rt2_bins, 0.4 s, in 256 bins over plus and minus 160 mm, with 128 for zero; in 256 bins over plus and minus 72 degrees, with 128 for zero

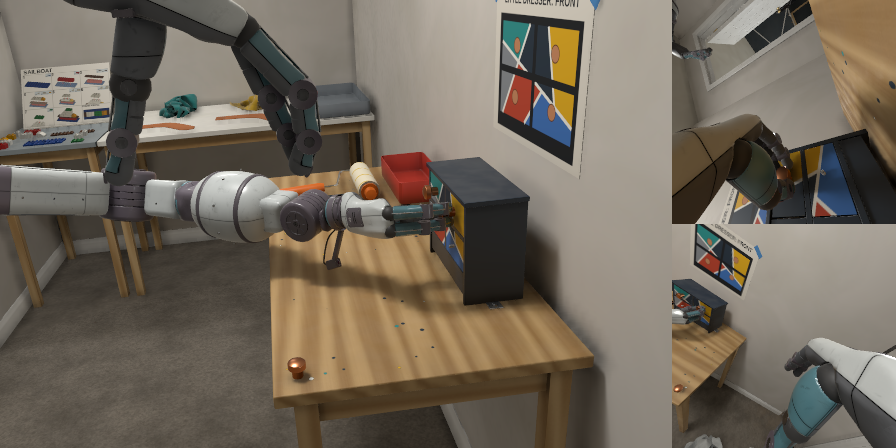R 687 -249 414, 0 0 -100, 100 0 0, 119, tips 21 -14 152, 30 130 154, 6 130 155. L 999 216 150, 100 1 1, -1 94 -33, 16, tips 22 -40 153, 33 -74 154, 9 -78 154. Base. Camera 749 -717 536, 7 92 -38, 99 -10 -7

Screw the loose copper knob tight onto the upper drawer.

0 128 128 128 128 128 128 0 128 128 128 128 128 128 128 128 128 129 127 129 178 128 128 255 129 124 126 128 131 127 128 132 127 128 128 128
